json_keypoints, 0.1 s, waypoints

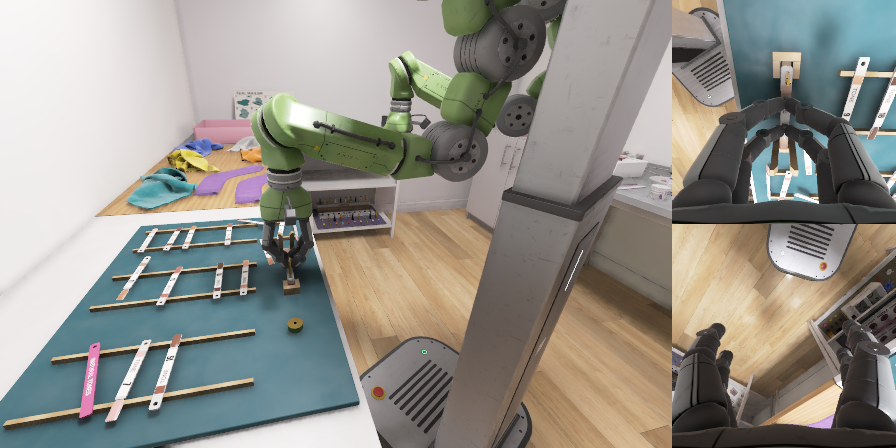R 332 -71 136, 0 0 -100, -28 96 0, 126, tips 18 -74 147, 18 74 147, -18 74 147, -18 -74 147. L 200 396 47, 0 0 -100, 47 88 0, 0, tips 19 7 146, 18 -6 146, -18 -6 146, -18 9 147. Base. Camera -243 660 370, 68 -59 -44, -65 -76 2
{"right": {"points": [332.1, -71.7, 256.0, 352.3, -141.6, 135.8, 311.3, -1.3, 136.2], "thumb": [18.4, -73.8, 146.7], "index": [18.4, 73.7, 146.7], "middle": [-18.4, 73.7, 146.7], "ring": [-18.4, -73.7, 146.7]}, "left": {"points": [200.2, 396.4, 167.2, 205.0, 405.0, 47.2, 195.6, 387.4, 47.2], "thumb": [18.5, 6.8, 145.7], "index": [18.4, -6.1, 146.0], "middle": [-18.4, -6.4, 146.1], "ring": [-18.4, 8.6, 146.5]}, "base": [0.0, 0.0, 0.000]}

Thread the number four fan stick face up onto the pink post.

{"right": {"points": [332.6, -70.9, 256.0, 352.7, -140.8, 135.8, 311.8, -0.5, 136.2]}, "left": {"points": [204.9, 401.3, 175.9, 211.3, 414.0, 55.9, 197.9, 388.3, 55.9], "thumb": [18.5, 12.3, 146.4], "index": [18.4, -12.3, 146.1], "middle": [-18.4, -13.9, 146.6], "ring": [-18.4, 13.1, 146.0]}, "base": [0.1, 0.0, 0.000]}
